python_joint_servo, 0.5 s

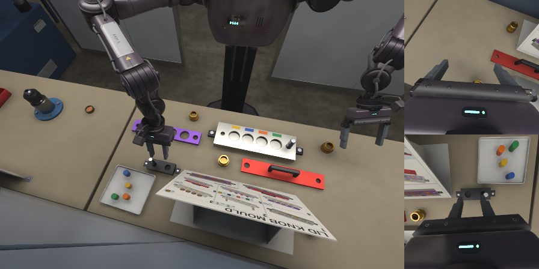R joints 96 48 -101 94 -69 -12 -44, 591 -240 119, 35 -1 -94, -3 -100 0, 40. L joints 17 113 -43 130 -24 -25 -55, 453 433 136, 65 16 -74, 24 -97 0, 110. Torso joints 753. Base. Camera 825 -18 767, -45 -12 -88, -17 98 -4
right.servo_j([1.673, 0.842, -1.764, 1.637, -1.197, -0.201, -0.770])
right.gripper.move(0.040)
left.servo_j([0.291, 1.978, -0.752, 2.261, -0.415, -0.431, -0.955])
left.gripper.move(0.110)
torso.move(0.753)
base.move(0.000, 0.000, 0.000)

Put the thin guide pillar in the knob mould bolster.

right.servo_j([1.648, 0.883, -1.773, 1.572, -1.167, -0.211, -0.801])
left.servo_j([0.291, 1.978, -0.752, 2.262, -0.415, -0.432, -0.954])
